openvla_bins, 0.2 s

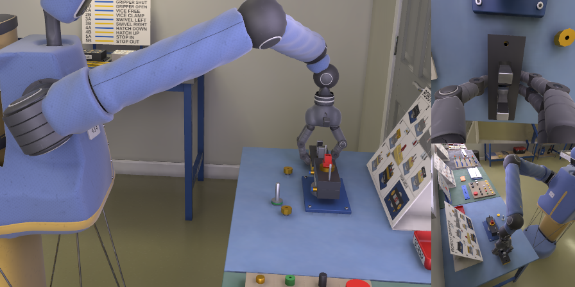R 331 44 1801, -1 94 35, -99 -4 9, 52, tips 0 -37 176, 15 37 178, -15 37 178. Base. Camera 680, 1 -94 -34

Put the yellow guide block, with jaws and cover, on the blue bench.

127 131 129 128 128 128 62 128 119 132 128 135 130 128 135 130 128 128 128
